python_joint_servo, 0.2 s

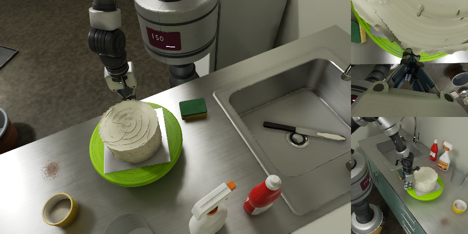R joints -2 44 110 1 25 -30, 476 13 1003, 0 1 -100, 51 -86 0, 0. Torso joints 227. Camera 872 396 1662, -49 -27 -83, -37 93 -9
arm.servo_j([-0.027, 0.770, 1.928, 0.012, 0.441, -0.516])
arm.gripper.move(0.000)
torso.move(0.227)

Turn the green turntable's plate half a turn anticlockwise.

arm.servo_j([0.020, 0.800, 1.867, 0.000, 0.472, -0.754])
